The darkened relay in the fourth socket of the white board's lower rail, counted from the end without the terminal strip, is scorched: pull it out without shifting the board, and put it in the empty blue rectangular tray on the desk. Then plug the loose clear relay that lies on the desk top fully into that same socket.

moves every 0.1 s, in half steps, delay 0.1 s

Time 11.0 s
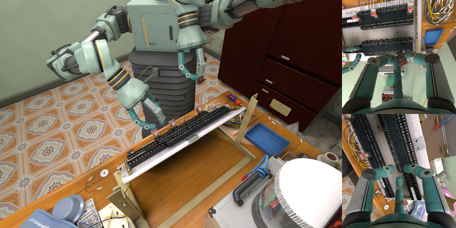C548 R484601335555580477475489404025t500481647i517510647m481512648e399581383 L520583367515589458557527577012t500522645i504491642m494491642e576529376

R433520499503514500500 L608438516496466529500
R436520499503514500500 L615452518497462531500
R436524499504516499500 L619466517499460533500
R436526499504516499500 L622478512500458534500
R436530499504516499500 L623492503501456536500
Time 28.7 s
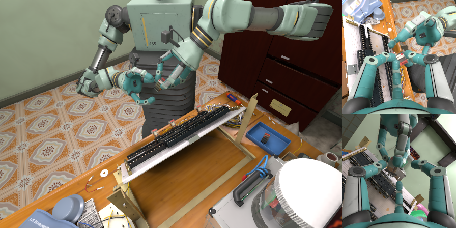C548 R483584355581479445442471424062t500460647i533519647m466520646e385633419 L490582356432571482438457566014t500521646i510490643m498490641e596556378

R472512516 L512490505491506492500t501468481m503523491
R467512520 L519488513486512486500t501468480
R463512518 L528488524476520478500t501468480
R460514515 L533488530470526471500t501468480m503523491
R455512506 L537492534466530463500t501468480e514446532
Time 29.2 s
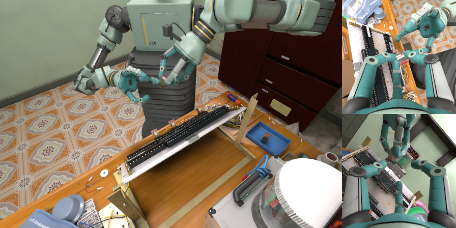C548 R477585359581479445441471424062t500461647i533519647m466520646e379632425 L494579358436574480440468573014t500521646i509490643m497491641e598552380

R451510497 L536498533465532462500t501467480m503523492e510446531
R444508487 L533502530466534460500t501467479e506446529
R439508478 L529506528469534461500t501467479
R437508475 L524510522472536458500t501467479i479522478m503523491
R436508473 L520512517472536458500t501467479
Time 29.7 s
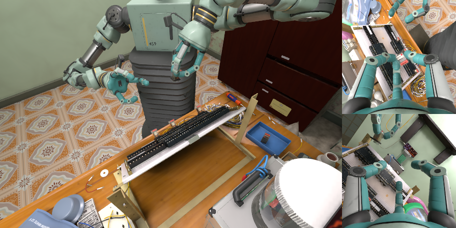C548 R467587359581479445441471424062t500461647i534519647m466520646e366623430 L502579365452583473456504590014t500521646i509489643m496491642e598543384

R434506475 L513514510475538458500t501467479
R434506475 L508514504477538457500t501467479m503523492
R434506475 L503520497481538456500t501467479
R435506476 L498524494481540456500t501467479i480523478m502523492
R435506476 L492530491484540456500t501467479
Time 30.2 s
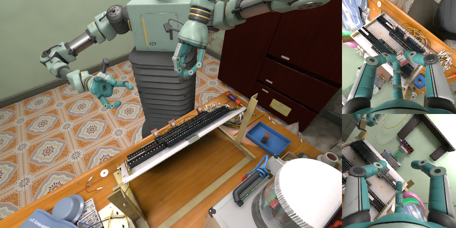C548 R452587355581479445442471424062t500461647i534519647m466520646e352595431 L506582367473590466493534594014t500521646i508489643m496491642e590533382

R437506478 L487536490485540455500t501467479
R437506478 L482544489488540455500t501467479
R437506478 L478552490491540455500t501467479m502523492
R437506478 L475564492492540454500t501467480i481524479
R439504478 L475574495495540454500t501467480m501523493
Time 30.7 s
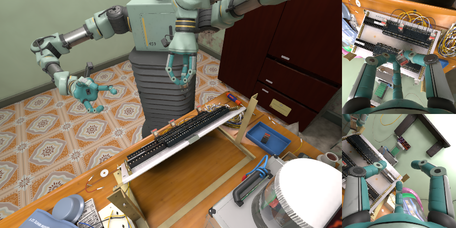C548 R440588351581479445442471424062t500461647i534519647m466520646e349588434 L504590366491592462530539587014t500521646i508489643m496491642e577527378

R439504478 L474586501497540453500t501467480
R439506478 L475594505500540453500t501468480
R438506476 L481600511502540453500t501468480
R439506478 L487602516504538455500t501467480
R441504477 L496600517505534456500t501466479i482524479
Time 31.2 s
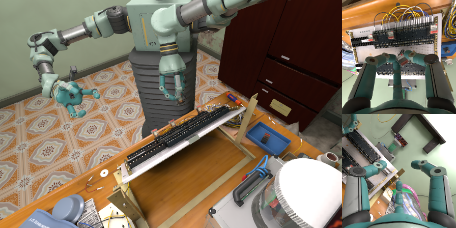C548 R426588348581479445442471424062t500461647i534519647m466520646e348584437 L499608367512590458567524571014t500522646i508490643m495491642e552526369

R442504478 L503594516505530462500t501465477i480525477m504523491
R445504478 L506576508505522472500t501465478
R452504480 L510556499504516481500t501467479i481526478m503523492
R466504484 L510534494t501468480i483525479m501522493
R477504488 L506520492t501468480
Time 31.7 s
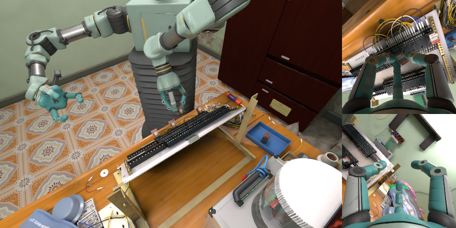C548 R413589344581479445442471424062t500461647i533519647m466520646e347582437 L500626369527586457583502555014t500522646i508490643m495491642e532533365

L505510493t501466479i483525479
Lt501466478m501521493
Lt501466478i483526479
Lt501466479m501521494
Lt501467479i484526479
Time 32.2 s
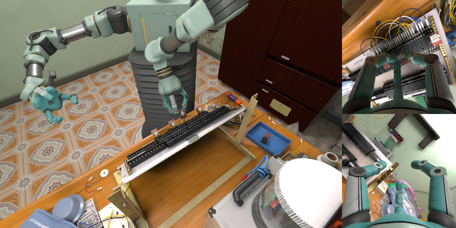C548 R410589343581479445442471424062t500461647i533519647m466520646e347582437 L501628369528586457584500554014t500522646i508490643m495492642e531535364

hold
Lt501466479
hold
R503502495 L502504499
hold
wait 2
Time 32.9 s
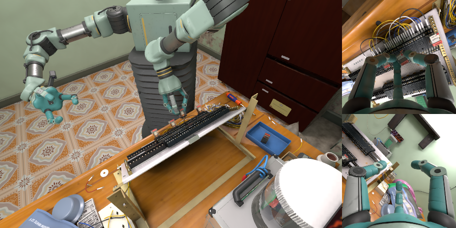C548 R411589343581479445442471424062t500461647i533519647m466520646e347582437 L501628369528586457584500554014t500522646i508490643m495492642e531535364

R500504497
hold
L500504497502502499500
L502508496504508492500
L504514492504514486500t501466478i484526480m501521493
L505520490504518481500t501466478
L505522488506516482500t501466478
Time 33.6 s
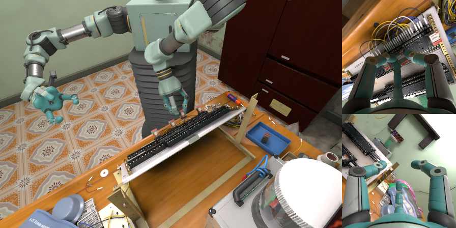C548 R411589343581479445442471424062t500461647i533519647m466520646e347582437 L501630368530585456587495550014t500522646i508490643m495492642e530535365

L505518488t501467479
L507516486
L508514488t501466479
L507514489500500500500
L505516490
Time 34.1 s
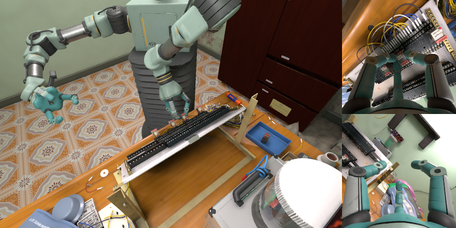C548 R411589343581479445442471424062t500461647i533519647m466520646e347582437 L503633366533584456589488544014t500522646i508490643m495492642e527536364

L507518489t501465478i483527479m503522492
L510522487t501463475i479528474m508524488
L510524484t501461473i476529470m512526485
L511524482t500462475i469523467m529522468
L511524482
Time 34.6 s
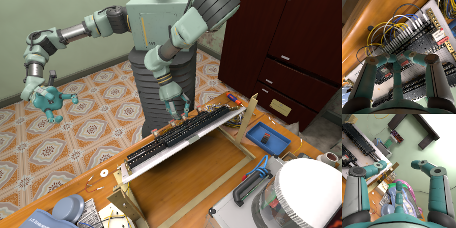C548 R410588343581479445442471424062t500461647i533519647m466520646e347582436 L503634366534583456589488544013t500522646i508490642m495492642e527537364

hold
hold
hold
hold
L509524482
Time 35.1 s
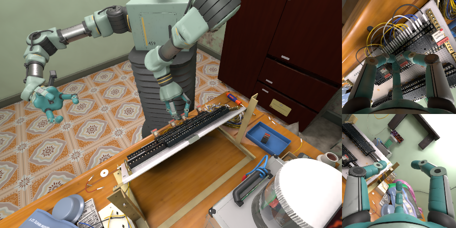C548 R411589343581479445442471424062t500461647i533519647m466520646e348582436 L503634366534583456589487545013t500521645i507489642m497490641e527537364

L510524481
L510526481
L512528480
hold
hold
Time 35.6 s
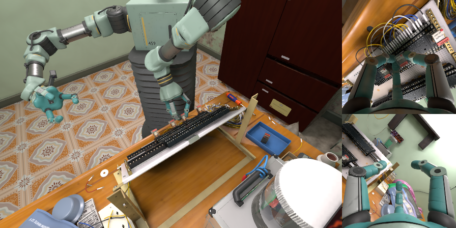C548 R410588343581479445442471424062t500461647i533519647m466520646e348582436 L503634366534583456589487545013t500520644i507489642m497490641e527538364

hold
L512528480
hold
L510530478
L512532477
Lt500464477i470524468m526524470
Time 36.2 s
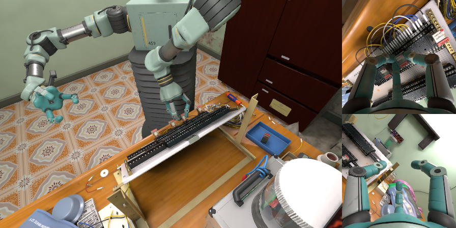C548 R410588343581479445442471424062t500461647i533519647m466520646e348582436 L503634366534583456589487545013t500520644i507489642m497490640e528538363

hold
hold
L510526481
L510522484i471524469
L507516486
L504510492
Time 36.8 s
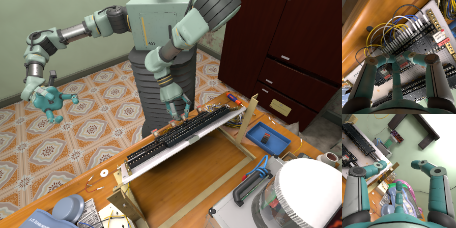C548 R411589343581479445442471424062t500461647i533519647m466520646e348582436 L503634366534584457589487545013t500520644i507489642m497490640e528538363

L500504494
L499498498
L496496501
L495494504
L495492504i470524468
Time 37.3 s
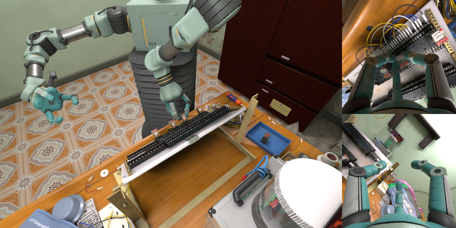C548 R411589343581479445442471424062t500461647i533519647m466520646e347582436 L503634366534584457589487545013t500521645i507489642m498490641e527537364

hold
L498498501t500468481i474521475m522521477
Lt500473486i480518482m517518484
L500502497
hold
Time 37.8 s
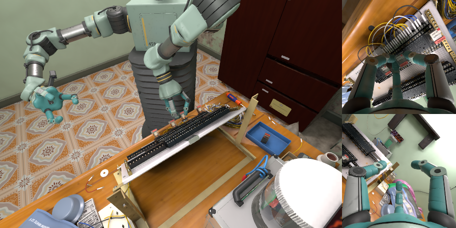C548 R410589343581479445442471424062t500461647i533519647m466520646e347582437 L502632367533584456589488544013t500521645i507489642m498490641e526536365

hold
R506502492504500499500t500504500i496498500m503498500
R514500486510504499500t500505500m504498500
R529496473521508498500t500505500i496497500m504498500
R544492463533514496500t500505500i496497500m504498500e495468504
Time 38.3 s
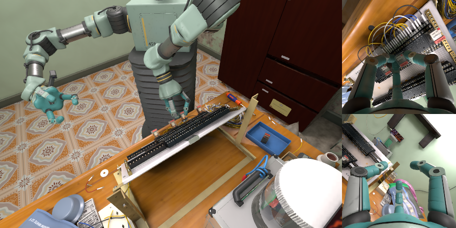C548 R412588342580481444441474424055t500465647i531518647m469518646e347582436 L502632367533583456589488544014t500521646i507489642m498490641e526535365

R561488454543518492500t500505500i496497500m504498500e499464496 L500504497501500502500
R570488449550520491500t500505500i496498500m504498500e504468486
R575488447554522493500t500505500i496498500m504498500 L500502497504498502500
R577488448554522493500t500505500i496498500m503497500
R579492451554522493500t500505500i496498500m503497500
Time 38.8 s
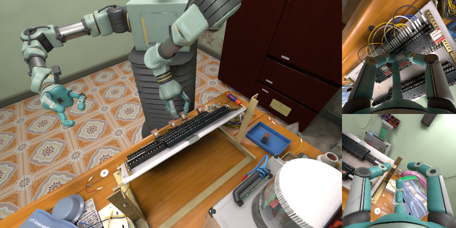C548 R425586331571498429430504429042t500472647i525514647m474515646e349576430 L503632367533584457589488545014t500521646i507489642m498490641e527535364

R583492456556522492500t500505500i496498500m503497500 L500504497501500502500
R585494462556522492500t500505500i496498500m504498500e538520439 L500504497503500503500
R585494465556522492500t500505500i496498500m504498500e549498427
R587498466556522492500t500505500i496497500m504498500e556476424 L502502496501498502500
R590500471556522492500t500505500i496497500m504498500 L502502496501498502500
